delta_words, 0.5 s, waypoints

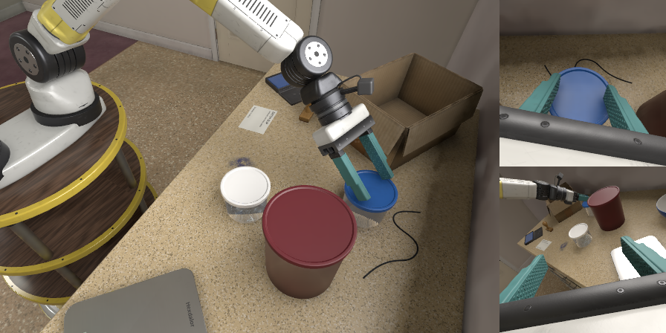R -350 298 201, 85 38 38, 31 22 -92, 110. L 228 484 387, 50 65 -57, -75 0 -66, 66. Camera 576, -2 74 67, 100 2 0

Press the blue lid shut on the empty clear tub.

R right 2 down 2 L left 10 up 20 away 10 tipaway 1 tipleft 1 open 40
